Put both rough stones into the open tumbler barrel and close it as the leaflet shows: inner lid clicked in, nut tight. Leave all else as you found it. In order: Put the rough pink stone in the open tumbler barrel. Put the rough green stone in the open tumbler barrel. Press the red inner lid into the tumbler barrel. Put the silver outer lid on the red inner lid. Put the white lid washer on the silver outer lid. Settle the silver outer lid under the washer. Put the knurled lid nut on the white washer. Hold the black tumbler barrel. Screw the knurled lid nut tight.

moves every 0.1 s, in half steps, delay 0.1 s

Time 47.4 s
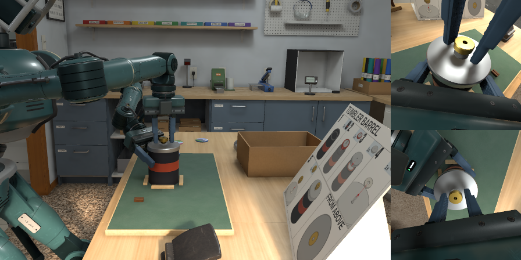C513 R480567494500600500594500534034e446517427 L480581491566543438432501427088e438538598

R500500500500388500500
R500500500500388500500
R500500500500388500500e500500500
R500500500500388500500
R500500500500388500500
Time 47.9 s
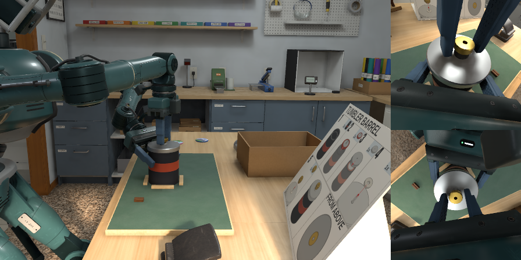C513 R480567494500600500522500598034e447519427 L480581491566543438432501427088e438538598

R498500500502388500500
R498500500500388500500
R500498500500390500500
R500498500500388500500
R500500500500390500500
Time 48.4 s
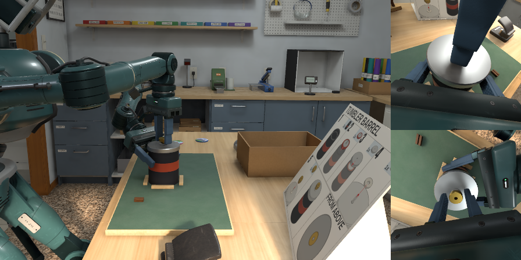C513 R480567494500600500429500570034e447520427 L480581491566543438432501427088e438538598

R500500500500390500500
R500500500500388502500
R500500500500388502500
R500500500502390500500
R500500500502388500500
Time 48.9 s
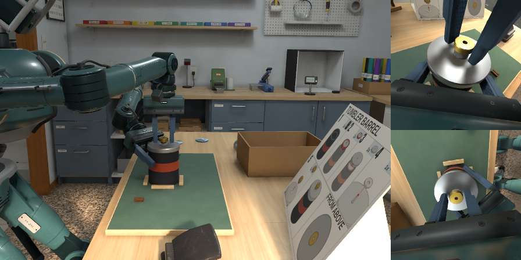C513 R480567494500600500403500477034e447522428 L480581491566543438432501427088e438538598

R500500500500388500500
R500500500500388500500
R500500500500388500500
R500500500500388500500
R498498500500388500500
